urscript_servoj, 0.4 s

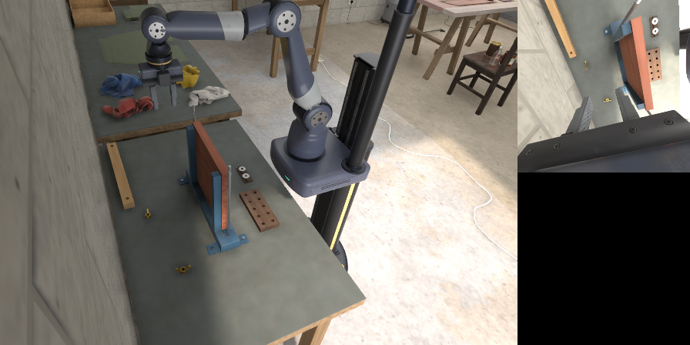R joints 5 31 56 0 93 84, 558 -45 1238, 0 0 -100, -100 -1 0, 42. Torso joints 588. Base. Camera 715 874 1789, -35 -66 -67, -91 41 7
servoj([0.0903, 0.5398, 0.9696, -0.0028, 1.6294, 1.4701])
rq_move(158)
set_torso([0.588])
set_base([0.000, 0.000, 0.0000])

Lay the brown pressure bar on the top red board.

servoj([0.0903, 0.5371, 0.9718, -0.0026, 1.6300, 1.4702])
set_base([0.095, -0.021, 0.0004])
